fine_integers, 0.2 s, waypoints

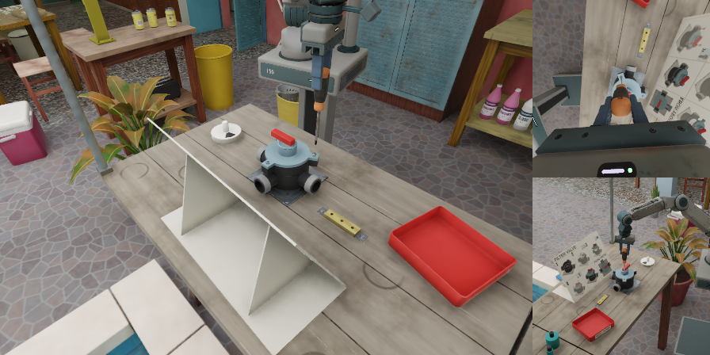R 589 338 293, 0 0 -100, 100 6 0, 30. Camera 1201 613 581, -63 -44 -65, -55 83 -3
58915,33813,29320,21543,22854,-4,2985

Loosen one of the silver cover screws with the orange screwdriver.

58797,33901,29302,27008,16031,-10,2022
